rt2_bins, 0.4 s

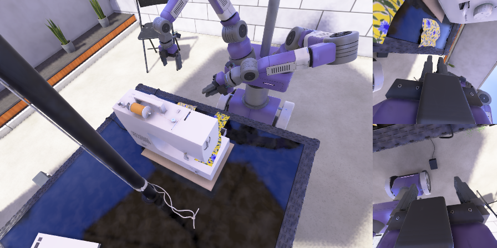R 350 -415 841, 0 0 -100, 0 -100 0, 94. L 484 -126 847, 27 -77 -57, 19 -54 82, 15. Camera 1037 217 1477, -44 -42 -79, -51 85 -17

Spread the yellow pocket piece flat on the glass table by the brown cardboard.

1 128 128 128 128 128 128 0 128 128 128 128 128 128 214
